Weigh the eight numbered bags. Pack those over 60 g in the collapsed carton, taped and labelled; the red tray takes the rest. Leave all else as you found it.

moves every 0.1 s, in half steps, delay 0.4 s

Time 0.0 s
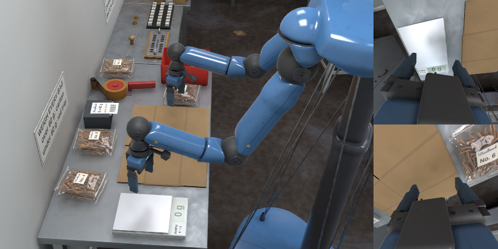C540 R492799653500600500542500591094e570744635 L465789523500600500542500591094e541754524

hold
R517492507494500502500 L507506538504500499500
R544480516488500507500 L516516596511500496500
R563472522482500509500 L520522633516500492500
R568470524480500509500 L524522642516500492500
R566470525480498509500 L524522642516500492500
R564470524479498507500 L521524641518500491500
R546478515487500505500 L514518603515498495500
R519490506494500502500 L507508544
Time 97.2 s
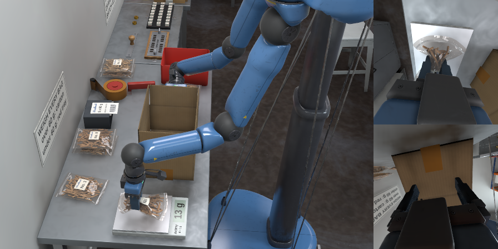C540 R490803637494524403600501494094e551741665 L461803510500600500516500599025e536738536

hold
hold
hold
hold
hold
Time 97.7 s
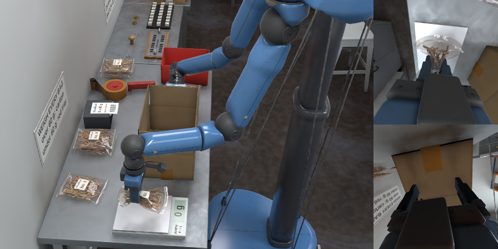C540 R490803637494524403600501494094e551741665 L461797511500600500516500599025e537739536

hold
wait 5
L507450526498500508500
L513402552496500514500
L518386567495498520500
L520388573499498524500
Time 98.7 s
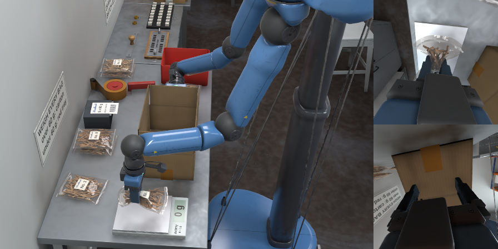C540 R490803637494524403600501494094e551741665 L461797511500600500516500599025e537739536

L520394579501500526500
L520400583501500528500
L522408589505498528500
L523414599509498528500
L527428609511498528500
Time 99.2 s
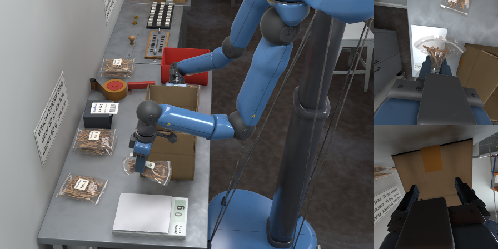C540 R490803637494524403600501494094e551741665 L465771526483598497514505599025e547742542

L533446617513498524500
L539472623516498516500
L541498623514498506500
L541538609502496486500
L536574589493494468500
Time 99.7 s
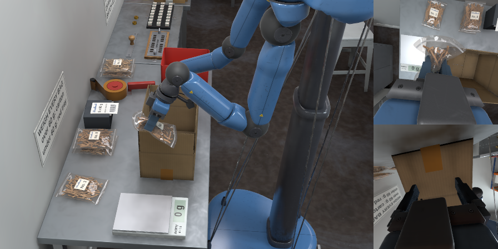C540 R490803637494524403600501494094e551741665 L471749552457590502511503599025e559744547

L521598553491496460500
L507610518495500460500
L502614502499500460500
L502612498499500464500
L502606498499500474500
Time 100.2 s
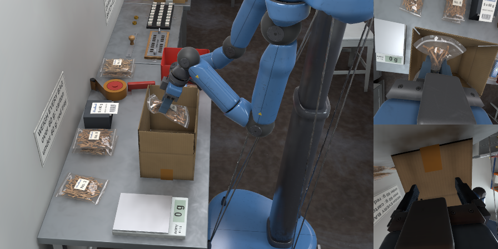C540 R491803637494524403600501494094e551741665 L482757580466594503507500600025e563744548

L502602498499500482500
L500596500
L500592502500500498500
L502588500
L500582500
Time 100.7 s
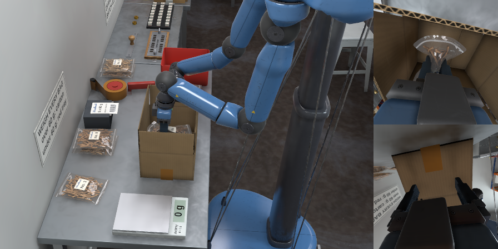C540 R490803637494524403600501494094e551741665 L482788581498600500507500600025e557744551

L500568498
L500550500500500502535
L500526500
L502508500
hold
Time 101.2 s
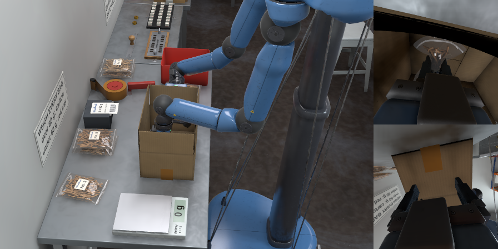C540 R490803637494524403600501494094e551741665 L482813581500600500507500600025e555743551

hold
hold
hold
hold
L502500498500500498500
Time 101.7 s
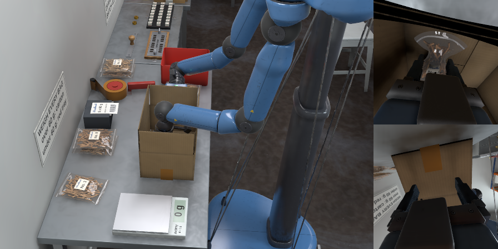C540 R491803637494524403600501494094e551741665 L482818581499600500507500600060e555743551

hold
hold
hold
hold
hold
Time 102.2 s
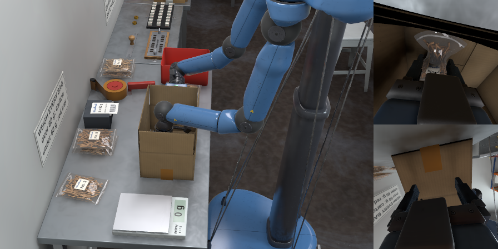C540 R491803637494524403600501494094e551741665 L482818581500600500507500600060e555743552

hold
hold
hold
hold
hold
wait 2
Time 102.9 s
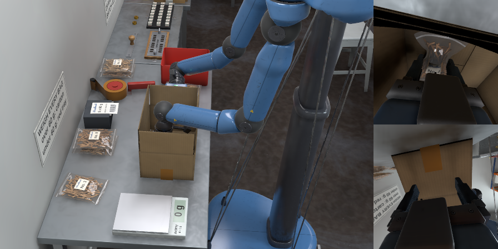C540 R491803637494524403600501494094e551741665 L482818581500600500507500600060e554743552

L502460500500500500510
L502418500
L498396500
L500398500
L502398500500500502500
L502398500500500508524
L500394500501500518500
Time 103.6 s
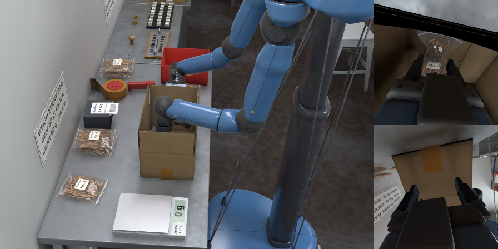C540 R490803637494524403600501494094e551741665 L482809581499600500507500600061e556744551

L500388500501500530500
L502386498503500540500
R504500502504498504500 L500388490503500542500
R512498514525484523500 L489414448501498530500
R519498527547470541500 L477444399500496516500
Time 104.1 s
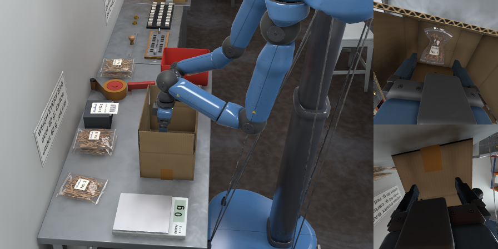C540 R490803637494524403600501494094e551741665 L482782581492600501507500600094e558744550

R519502529557464550500 L468476373500496508500
R515506524559462552500 L466500367500496506500
R511506522559462552500 L466520369500496506500
R507506524559462552500 L468536373500496508500
R505506524559462552500 L467548379498498508500
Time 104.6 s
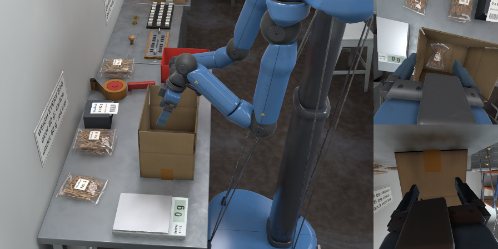C540 R493803640500541409598517507094e557742662 L479757570464593502506500600094e565744547

R503504526559462552500 L467558383498498508500
R503500528559462550500 L465566389500496506500
R503498532559462550500 L465574391500496506500
R507494536557464552500 L465580397498496508500
R513488542557464552500 L465586401498496508500
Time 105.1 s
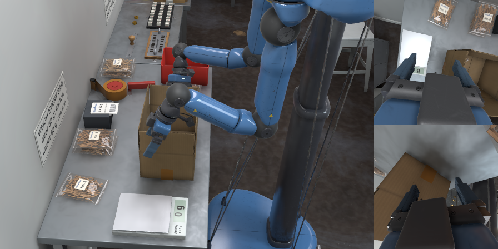C540 R496804647495583445570542557094e574744654 L470764536458591502503499600094e566744547

R519480551559462552500 L465590407498498508500
R521476551555464550500 L468586417498498506500
R515484532533480531500 L481554449498498504500
R506496512512494510500
R500502504502500502500 L498500498
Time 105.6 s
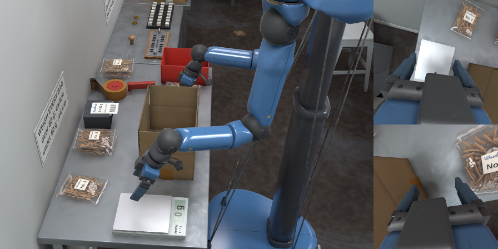C540 R497803656463592489525522594094e598741650 L460785508453588501501499600094e558744543

hold
hold
hold
hold
R500502498
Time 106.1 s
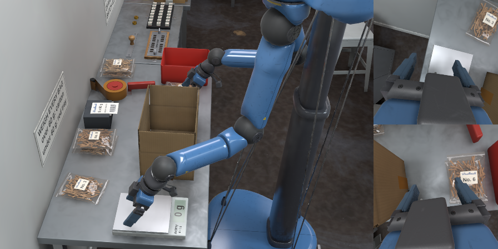C540 R500799663443582504505499600094e611736648 L455797496450587500500500600094e553743538

R500502498
hold
hold
B502498495
B507492481
